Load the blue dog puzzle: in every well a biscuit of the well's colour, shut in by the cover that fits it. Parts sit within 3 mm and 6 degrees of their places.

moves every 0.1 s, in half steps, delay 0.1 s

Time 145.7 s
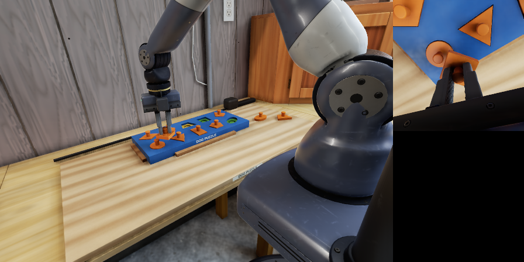C526 R468569402500600500596500527017e516451367

R556500597502530499500
R555500596502530499500
R556498597502530499500
R555498596500530500500
R556500597500530500500
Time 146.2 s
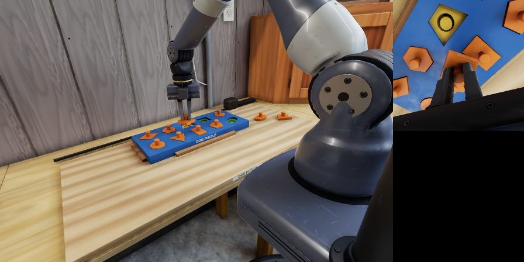C526 R484569429500600500600500498017e523454380

R554508594502530499500
R551516587502528499500
R537526562502524499500
R524532535500520500500
R511522514
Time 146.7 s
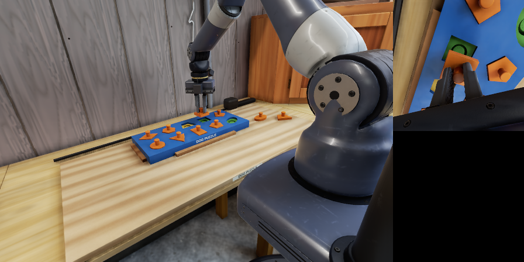C526 R497572452500600499596500473017e528462394

R504508503
R499498498503500501500
hold
hold
hold
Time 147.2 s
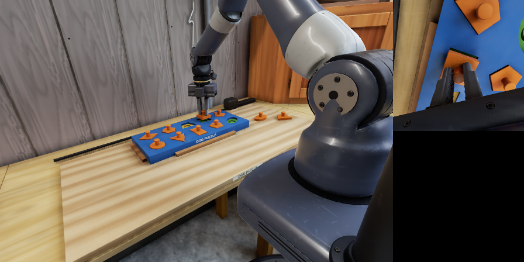C526 R499576455500600500594500467017e529464396

hold
R501498497
hold
R501498497
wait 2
R501500497
R501504497
R501508497500498500500
R502510499
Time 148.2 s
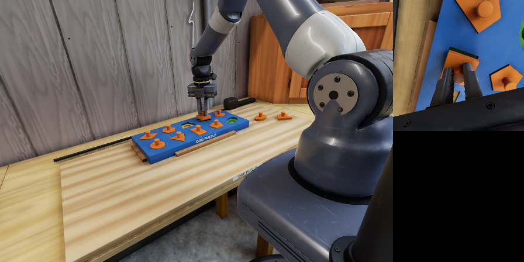C526 R498577454500600500594500467017e528464396

R502508499
R502508499
R502510499
R502510499
R502506499
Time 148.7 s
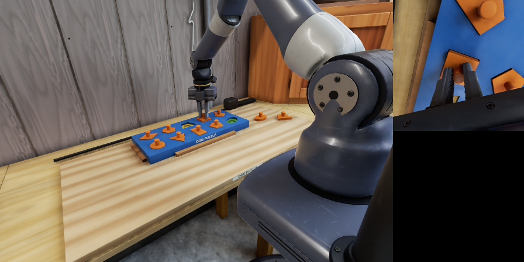C526 R498580454500600500595500468017e528465397

hold
hold
R501498497500500500511
hold
hold
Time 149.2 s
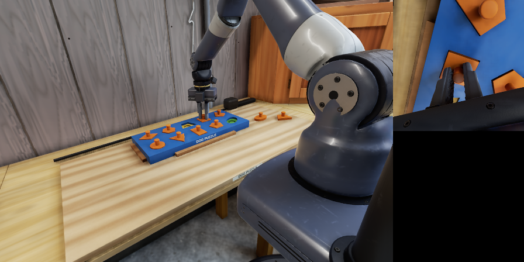C526 R498581454500600500595500468021e528466397

R502498499
R502494499
R502474499
R509454500
R548460508
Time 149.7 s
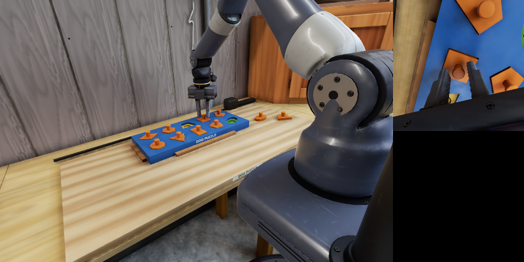C526 R499577454500600500595500468028e528465397

R587476516
R608488521
R612496520
R612498520
R607498519
